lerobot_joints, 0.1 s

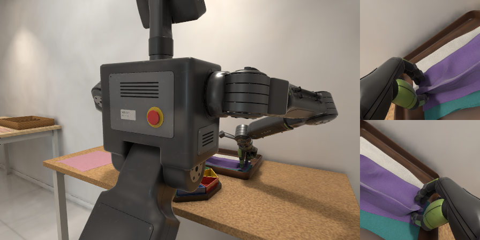R joints 83 30 -113 97 -154 57 -81, 563 -88 29, 17 7 -98, 99 1 17, 26, tips 15 27 124, 24 67 125, 6 68 125, -10 40 66, -21 39 60. L joints 38 30 -53 101 10 -66 57, 562 115 35, 23 -8 -97, -97 1 -23, 26, tips 15 -26 125, 24 -67 125, 6 -67 126, -10 -41 66, -22 -39 59. Torso joints 415. Base. Camera -444 -347 386, 84 52 -14, 53 -85 1
{"right_j1.pos": 82.9, "right_j2.pos": 29.7, "right_j3.pos": -112.6, "right_j4.pos": 97.3, "right_j5.pos": -153.7, "right_j6.pos": 56.5, "right_j7.pos": -80.6, "right_grip.pos": 27, "right_thumb_x.pos": 15.0, "right_thumb_y.pos": 26.8, "right_thumb_z.pos": 124.3, "right_index_x.pos": 23.9, "right_index_y.pos": 66.7, "right_index_z.pos": 125.3, "right_middle_x.pos": 6.2, "right_middle_y.pos": 68.0, "right_middle_z.pos": 125.5, "right_ring_x.pos": -9.7, "right_ring_y.pos": 40.4, "right_ring_z.pos": 65.9, "right_little_x.pos": -21.3, "right_little_y.pos": 39.3, "right_little_z.pos": 59.7, "left_j1.pos": 37.6, "left_j2.pos": 30.2, "left_j3.pos": -52.5, "left_j4.pos": 101.3, "left_j5.pos": 9.8, "left_j6.pos": -66.1, "left_j7.pos": 57.0, "left_grip.pos": 27, "left_thumb_x.pos": 15.2, "left_thumb_y.pos": -26.2, "left_thumb_z.pos": 124.5, "left_index_x.pos": 23.8, "left_index_y.pos": -66.8, "left_index_z.pos": 125.5, "left_middle_x.pos": 6.3, "left_middle_y.pos": -66.8, "left_middle_z.pos": 125.5, "left_ring_x.pos": -9.5, "left_ring_y.pos": -40.6, "left_ring_z.pos": 65.6, "left_little_x.pos": -21.5, "left_little_y.pos": -38.8, "left_little_z.pos": 59.1, "t1.pos": 415.5, "forward.pos": 0.0, "left.pos": 0.0, "turn_left.pos": 0.0}

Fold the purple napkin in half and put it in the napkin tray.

{"right_j1.pos": 82.9, "right_j2.pos": 29.7, "right_j3.pos": -112.6, "right_j4.pos": 97.3, "right_j5.pos": -153.6, "right_j6.pos": 56.5, "right_j7.pos": -80.6, "right_grip.pos": 20, "right_thumb_x.pos": 15.0, "right_thumb_y.pos": 30.1, "right_thumb_z.pos": 124.2, "right_index_x.pos": 23.8, "right_index_y.pos": 61.9, "right_index_z.pos": 125.3, "right_middle_x.pos": 6.2, "right_middle_y.pos": 62.6, "right_middle_z.pos": 125.4, "right_ring_x.pos": -9.8, "right_ring_y.pos": 39.8, "right_ring_z.pos": 65.4, "right_little_x.pos": -20.6, "right_little_y.pos": 39.4, "right_little_z.pos": 59.1, "left_j1.pos": 37.6, "left_j2.pos": 30.2, "left_j3.pos": -52.5, "left_j4.pos": 101.3, "left_j5.pos": 9.8, "left_j6.pos": -66.1, "left_j7.pos": 56.9, "left_grip.pos": 18, "left_thumb_x.pos": 15.3, "left_thumb_y.pos": -31.1, "left_thumb_z.pos": 124.5, "left_index_x.pos": 23.8, "left_index_y.pos": -61.9, "left_index_z.pos": 125.5, "left_middle_x.pos": 6.3, "left_middle_y.pos": -61.4, "left_middle_z.pos": 125.4, "left_ring_x.pos": -9.6, "left_ring_y.pos": -40.7, "left_ring_z.pos": 64.9, "left_little_x.pos": -21.4, "left_little_y.pos": -38.8, "left_little_z.pos": 59.1, "t1.pos": 415.5, "forward.pos": 0.1, "left.pos": -0.1, "turn_left.pos": 0.0}
